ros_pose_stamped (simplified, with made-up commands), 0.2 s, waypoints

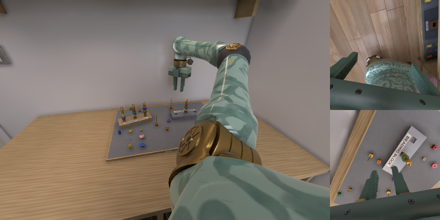R 255 -745 1016, 0 1 -100, -96 29 0, 29. L 384 146 582, 0 0 -100, 0 -100 0, 110. Base. Head -74 32. Camera 139 -87 1286, 24 -82 -53, -96 -28 0
right_pose: {position: {x: 0.2551, y: -0.7448, z: 1.0158}, orientation: {x: -0.595, y: 0.804, z: 0.001, w: 0.003}}
right_gripper: {position: 0.0295}
left_pose: {position: {x: 0.3844, y: 0.1465, z: 0.5819}, orientation: {x: -1.000, y: 0.000, z: 0.000, w: 0.000}}
left_gripper: {position: 0.1100}
base: {forward: 0.0000, left: 0.0000, turn_left: 0.000}
head: {pan: -1.283, tilt: 0.553}

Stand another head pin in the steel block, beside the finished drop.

right_pose: {position: {x: 0.2738, y: -0.7541, z: 1.0133}, orientation: {x: -0.743, y: 0.669, z: -0.002, w: 0.001}}
left_pose: {position: {x: 0.3843, y: 0.1466, z: 0.5818}, orientation: {x: -1.000, y: 0.000, z: 0.000, w: 0.000}}
head: {pan: -1.281, tilt: 0.554}
